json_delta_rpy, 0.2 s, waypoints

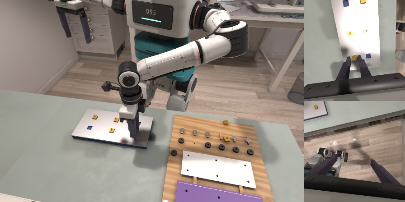R 299 -329 230, 0 0 -100, 0 -100 0, 128. L 522 147 42, 0 0 -100, -94 -35 0, 28. Base. Camera 857 422 587, -64 -38 -67, -51 86 0

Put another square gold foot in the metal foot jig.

{"right": {"position": {"x": 0.0, "y": -0.2, "z": -0.2}}, "left": {"position": {"x": -39.0, "y": 45.7, "z": 35.1}, "rotation": {"roll": 0.1, "pitch": 0.1, "yaw": 0.0}}, "base": {"forward": -0.3, "left": 0.0, "turn_left": 0.0}}
